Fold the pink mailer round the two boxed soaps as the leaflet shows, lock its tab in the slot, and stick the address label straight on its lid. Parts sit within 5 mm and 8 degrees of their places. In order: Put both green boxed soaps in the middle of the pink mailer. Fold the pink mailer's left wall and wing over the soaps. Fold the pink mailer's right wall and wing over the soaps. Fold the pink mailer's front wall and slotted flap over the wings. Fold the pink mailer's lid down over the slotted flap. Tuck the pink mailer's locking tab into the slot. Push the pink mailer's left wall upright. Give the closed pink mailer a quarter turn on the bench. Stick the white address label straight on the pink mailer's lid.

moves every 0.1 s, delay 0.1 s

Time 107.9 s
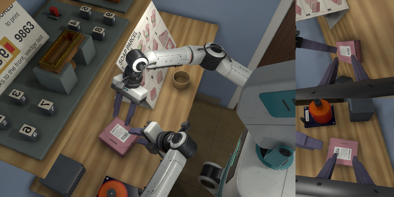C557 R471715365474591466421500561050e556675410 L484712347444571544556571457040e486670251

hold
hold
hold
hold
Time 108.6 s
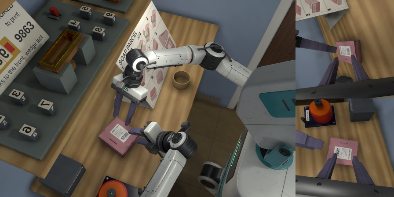C557 R471715365474591467421500561050e556675410 L484712347444571544556571457040e486670251

hold
hold
hold
hold
hold
R500500501
done
